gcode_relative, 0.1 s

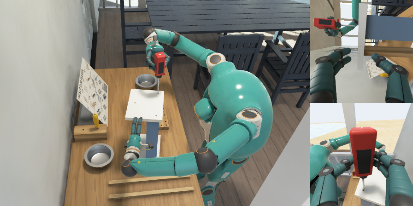R 388 -70 553, -11 98 -17, 99 11 1, 35, tips 0 -23 143, 12 29 147, -12 29 147. L 508 135 369, -22 -98 0, 0 0 -100, 49, tips 0 33 145, 12 -33 147, -12 -32 147. Base. Camera 566 958 1283, -11 -72 -68, -99 12 4

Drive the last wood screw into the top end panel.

T1 G91 G1 X0.1 Y0.7 Z-1.3 A0.0 B0.0 C0.0 S20.2
T2 G91 G1 X0.0 Y0.0 Z0.0 A0.0 B0.0 C0.0 S48.7
